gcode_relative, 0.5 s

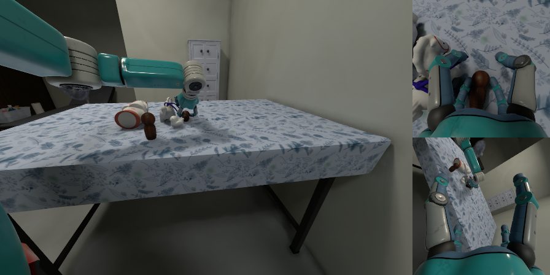R 390 -73 250, 20 98 -7, 95 -18 25, 126, tips 0 -73 123, 72 0 123, 0 72 123, -72 0 123. L 598 507 39, 41 63 -66, 87 -6 48, 60, tips 0 40 123, 41 0 123, 0 -32 125, -31 0 125. Camera 153 55 192, 72 55 -42, 60 -80 0

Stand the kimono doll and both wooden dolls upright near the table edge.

T2 G91 G1 X0.5 Y0.1 Z60.4 A-0.3 B0.5 C0.0 S44.5
T2 M100 (middle) 0.0 1.1 0.2
T2 M100 (ring) -1.4 0.0 0.8
